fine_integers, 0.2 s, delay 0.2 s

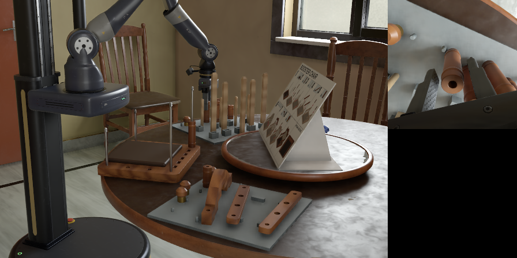R 433 320 78, 0 0 -100, -16 99 0, 41. Base. Camera 1184 -1518 535, -39 88 -27, 91 40 1
43250,32007,7758,2571,-31277,7,4144,0,0,0

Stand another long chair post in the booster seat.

43252,32007,7880,2573,-31280,5,145,-7,-19,2
